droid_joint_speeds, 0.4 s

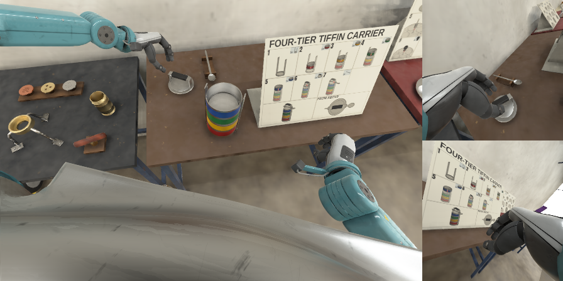R joints -6 39 -34 135 -29 -76 83, 386 -240 132, 41 3 -91, 82 -45 35, 13, tips 15 33 124, 21 61 125, 5 60 125. L joints 92 55 -118 84 98 -15 23, 572 284 164, 3 -36 -93, -99 13 -8, 37, tips 15 -21 124, 21 -73 126, 4 -73 125. Torso joints 388. Base. Camera 103 14 623, 43 10 -90, 23 -97 0

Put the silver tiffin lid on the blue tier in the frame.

[0.00, 0.00, 0.00, 0.00, 0.00, 0.00, 0.00, 0.87, 0.000, 0.000, 0.000, 0.000, 0.000, 0.000, 0.000, 0.000, 0.000, -0.76, -0.51, 0.77, -1.01, 0.68, -0.17, -1.05, 0.62, 0.000, 0.000, 0.000, 0.000, 0.000, 0.000, 0.000, 0.000, 0.000, 0.000, 0.000, 0.000, 0.000]
